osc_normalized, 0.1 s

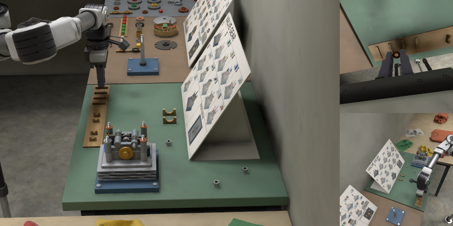R 549 63 61, 0 0 -100, 0 -100 0, 17. Base. Camera 749 -1532 890, 1 86 -51, 100 -2 -1

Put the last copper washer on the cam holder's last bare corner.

[0.019, -0.138, 0.059, 0.000, 0.000, 0.000, 1.00, 0.000, 0.000, 0.000]
